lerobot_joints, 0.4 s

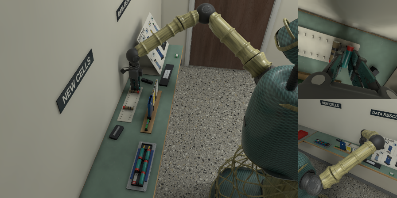R joints 126 35 38 88 -57 -65 34, 836 -287 880, 0 0 -100, -4 -100 0, 17. Torso joints 512. Base. Camera 512 1038 1981, 13 -73 -67, -99 -16 -2
{"j1.pos": 125.6, "j2.pos": 34.6, "j3.pos": 38.1, "j4.pos": 87.8, "j5.pos": -56.7, "j6.pos": -65.5, "j7.pos": 34.2, "grip.pos": 16, "t1.pos": 512.1, "forward.pos": 0.0, "left.pos": 0.0, "turn_left.pos": 0.0}

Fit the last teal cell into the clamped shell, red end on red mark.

{"j1.pos": 128.1, "j2.pos": 34.2, "j3.pos": 39.1, "j4.pos": 87.6, "j5.pos": -55.3, "j6.pos": -68.4, "j7.pos": 33.3, "grip.pos": 8, "t1.pos": 512.0, "forward.pos": 0.0, "left.pos": 0.0, "turn_left.pos": 0.0}
